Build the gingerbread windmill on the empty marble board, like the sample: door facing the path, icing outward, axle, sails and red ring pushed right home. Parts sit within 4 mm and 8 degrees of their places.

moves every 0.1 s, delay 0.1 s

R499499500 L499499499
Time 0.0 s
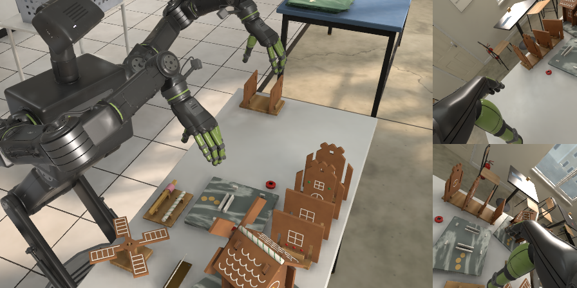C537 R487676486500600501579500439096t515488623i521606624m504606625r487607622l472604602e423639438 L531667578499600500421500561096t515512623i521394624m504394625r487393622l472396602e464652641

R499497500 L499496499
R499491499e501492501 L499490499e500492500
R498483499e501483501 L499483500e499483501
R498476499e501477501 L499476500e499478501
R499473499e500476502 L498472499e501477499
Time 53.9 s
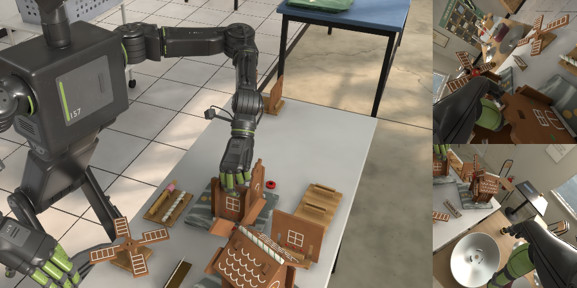C537 R421666381500600500599500486096t515488623i521606624m504606625r487607622l472604602e339657410 L510705478516598486542506591014t515469624i524440626m506440625r490457556l478458551e513648579

L499495502i500499500r500501504l501502506
L497488503r500501506l500502503
L495479504r500501505l500501502
L494472504l500500502
L496464503
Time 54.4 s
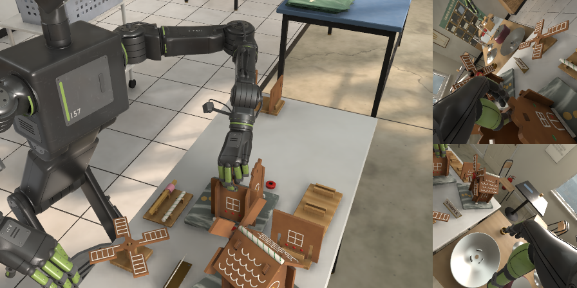C537 R421666381500600500599500486096t515488623i521606624m504606625r487607622l472604602e339657410 L508698478516598486542506591014t515468624i524438626m506439625r490460564l478460557e513646581

L498458503r500500501
L499460502l500500501e499481500
L500470501e499484498
L500482501e500492498
L500493502l501501501e500499499
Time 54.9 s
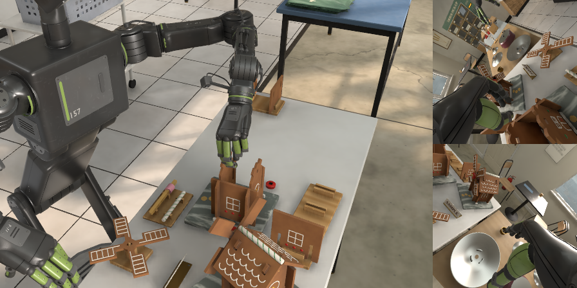C537 R421666381500600500599500486096t515488623i521606624m504606625r487607622l472604602e339656410 L507680479516598486542506591014t515468624i524438626m506439625r490460566l478460559e512638581

hold
hold
hold
hold
B500501501
B500505508
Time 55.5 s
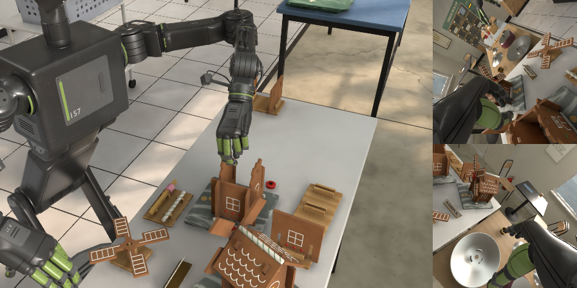C537 R421666381500600500599500486096t515488623i521606624m504606625r487607622l472604602e339657410 L507679479516598486542506591014t515468624i524438626m506439625r490460566l479461560e512638581

R500499502 B501514521
B501524536
B501533549
B501540559
B501546567
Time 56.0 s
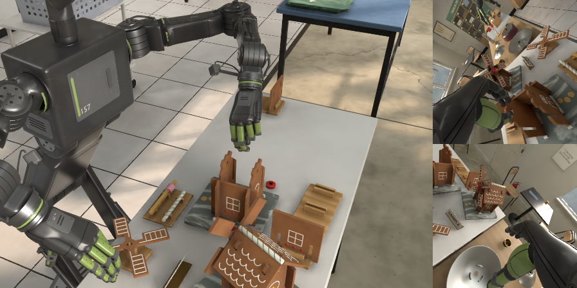C537 R446667395500600500600500498096t515488623i521606624m504606625r487607622l472604602e366657414 L520679502517598488530506595014t515468624i524438626m506438625r490460566l479461560e512638610

L498498501500500499500 B500548572
B500548572
B500546569
B500542564
B500536554
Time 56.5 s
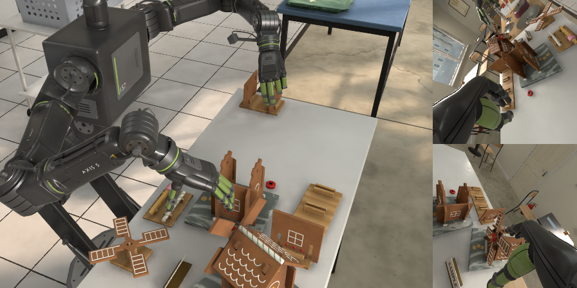C537 R491666431500600500598500522096t515488623i521606624m504606625r487607622l472604602e404657428 L538679553520598493507506600014t515468624i524438626m506438625r490460566l479461560e505637650

B501529543
B501519529
B500509515
hold
hold
